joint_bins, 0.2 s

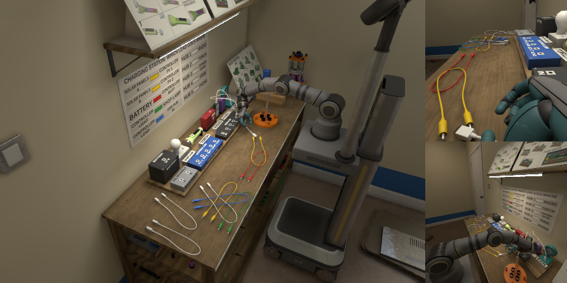R joints 7 74 -13 52 52 103 -83, 466 24 51, -72 22 -66, 29 96 0, 14, tips 14 21 91, 14 58 91, 5 37 62. Torso joints 572. Base. Camera -5 1389 1002, 37 -71 -60, -89 -46 0

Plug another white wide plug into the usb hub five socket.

123 118 128 157 127 115 115 39 128 128 128 128 128 128 128 128 128 128 128 128 128
